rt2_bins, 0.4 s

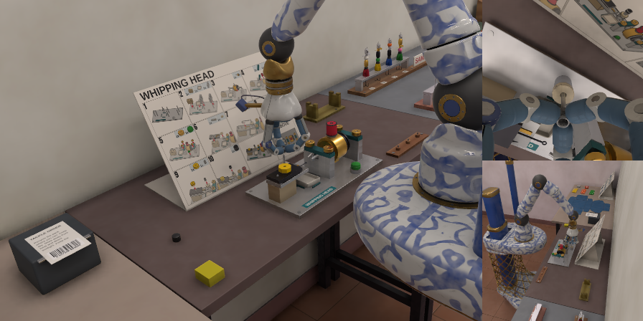R 447 47 72, 0 0 -100, 0 -100 0, 7, tips 0 -11 132, 10 6 132, -10 6 132. Base. Camera -265 811 581, 67 -59 -45, -69 -71 -9

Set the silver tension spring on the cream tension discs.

0 128 128 122 128 128 128 255 128 128 128 128 128 128 128 128 128 128 128 128
